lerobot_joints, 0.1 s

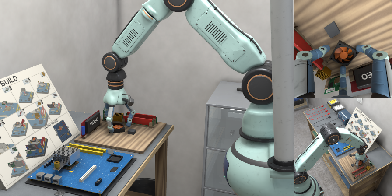R joints 8 34 99 1 40 -37, 499 -73 35, 0 0 -100, 88 47 0, 76, tips 0 -46 147, 40 23 147, -40 23 147. Torso joints 283. Base. Camera 3 1193 605, 27 -91 -32, -96 -28 0
{"j1.pos": 7.9, "j2.pos": 33.8, "j3.pos": 98.9, "j4.pos": 1.2, "j5.pos": 39.7, "j6.pos": -36.6, "grip.pos": 53, "thumb_x.pos": 0.0, "thumb_y.pos": -45.9, "thumb_z.pos": 147.0, "index_x.pos": 39.7, "index_y.pos": 23.0, "index_z.pos": 146.6, "middle_x.pos": -40.0, "middle_y.pos": 23.1, "middle_z.pos": 146.6, "t1.pos": 282.8, "forward.pos": 0.0, "left.pos": 0.0, "turn_left.pos": 0.0}

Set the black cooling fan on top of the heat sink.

{"j1.pos": 7.9, "j2.pos": 34.5, "j3.pos": 99.0, "j4.pos": 1.2, "j5.pos": 38.9, "j6.pos": -36.7, "grip.pos": 53, "thumb_x.pos": 0.0, "thumb_y.pos": -46.0, "thumb_z.pos": 146.9, "index_x.pos": 39.5, "index_y.pos": 23.5, "index_z.pos": 146.5, "middle_x.pos": -40.1, "middle_y.pos": 23.2, "middle_z.pos": 146.5, "t1.pos": 282.8, "forward.pos": 0.0, "left.pos": 0.0, "turn_left.pos": 0.0}
